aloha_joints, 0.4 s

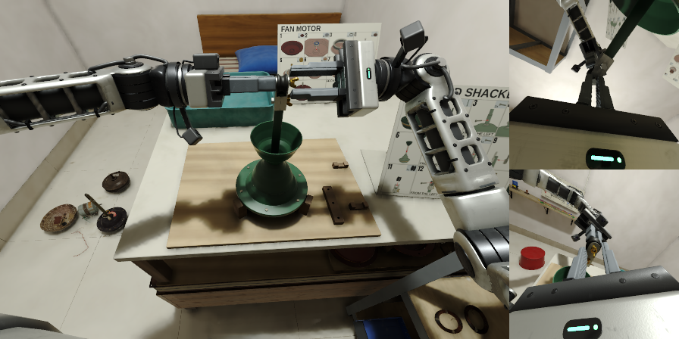R joints 47 19 -25 85 -60 78 -98, 464 -10 345, -20 98 0, 77 16 62, 28. L joints 81 58 -89 111 2 24 99, 453 39 345, 21 -98 0, 93 20 -31, 9. Torso joints 462. Base. Head 8 49. Camera 117 11 513, 65 10 -75, 15 -99 0
[1.415, 1.004, -1.548, 1.942, 0.029, 0.426, 1.724, 0.08, 0.815, 0.340, -0.441, 1.482, -1.050, 1.365, -1.704, 0.25, 0.462, 0.000, 0.000, 0.000, 0.146, 0.851]

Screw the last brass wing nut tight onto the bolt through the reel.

[1.433, 1.004, -1.571, 1.941, 0.063, 0.428, 1.808, 0.00, 0.812, 0.334, -0.438, 1.484, -1.055, 1.364, -1.731, 0.25, 0.462, 0.000, 0.000, 0.000, 0.144, 0.850]
